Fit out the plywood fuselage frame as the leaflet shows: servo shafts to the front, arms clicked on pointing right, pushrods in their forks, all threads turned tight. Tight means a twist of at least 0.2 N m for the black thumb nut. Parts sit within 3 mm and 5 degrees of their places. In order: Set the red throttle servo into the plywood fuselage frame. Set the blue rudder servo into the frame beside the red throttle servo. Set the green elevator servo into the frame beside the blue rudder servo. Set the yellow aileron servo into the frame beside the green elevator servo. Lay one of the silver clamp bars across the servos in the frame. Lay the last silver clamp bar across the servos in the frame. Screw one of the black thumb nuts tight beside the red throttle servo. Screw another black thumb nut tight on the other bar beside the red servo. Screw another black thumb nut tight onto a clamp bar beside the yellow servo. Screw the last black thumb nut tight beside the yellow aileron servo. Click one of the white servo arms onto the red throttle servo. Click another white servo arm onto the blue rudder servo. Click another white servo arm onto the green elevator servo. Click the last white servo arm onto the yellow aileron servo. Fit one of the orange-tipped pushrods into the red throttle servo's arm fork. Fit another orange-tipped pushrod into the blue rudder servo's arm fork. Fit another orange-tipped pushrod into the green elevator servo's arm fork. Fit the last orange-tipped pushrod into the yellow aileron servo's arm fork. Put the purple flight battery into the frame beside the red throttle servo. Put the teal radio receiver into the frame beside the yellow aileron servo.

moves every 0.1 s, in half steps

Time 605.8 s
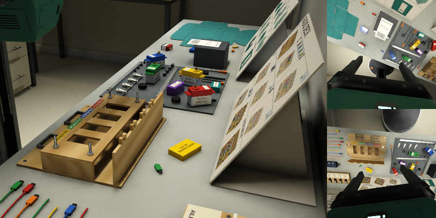C525 R481523461499600500502500600110e411488404 L517530581500600500498500400110e475488664

R498498503 L498498503
B498505501
B493517505
R497496505 L497498505 B487532509
B484539511
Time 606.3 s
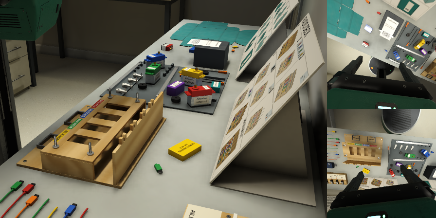C525 R480523471499600501500499600110e411487411 L514530591499600500500500400110e471488672

B485538510
R497498501 B489527507
hold
hold
hold
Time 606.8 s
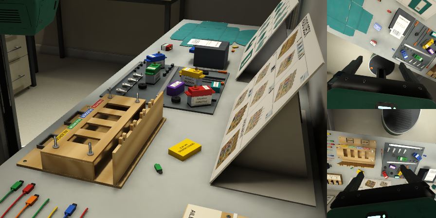C525 R478523482499600501498499600110e409488423 L510530603499600500501500400110e465488684

hold
hold
hold
hold
hold
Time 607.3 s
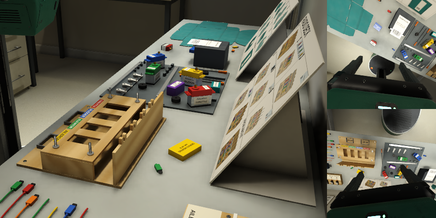C525 R478523483499600500498500600110e409488423 L509530604500600499502500400110e464488685

hold
hold
R505498503500512500500e512502503
R517498503500530500500e524508503
R534502502500554500500e536508506
